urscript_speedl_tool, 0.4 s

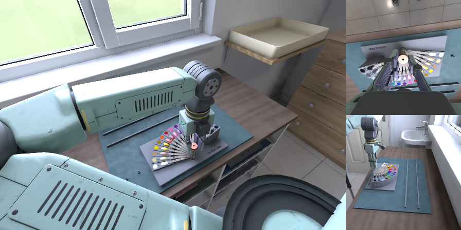R 54 442 308, 0 100 0, -92 0 -39, 23. Base. Camera 546, -2 70 71, 100 3 0

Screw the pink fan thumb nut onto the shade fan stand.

speedl(in_tool([-0.001, 0.000, 0.000, -0.01, 0.00, -1.90]), a=5)
rq_move(255)
set_base([0.000, 0.000, 0.000])
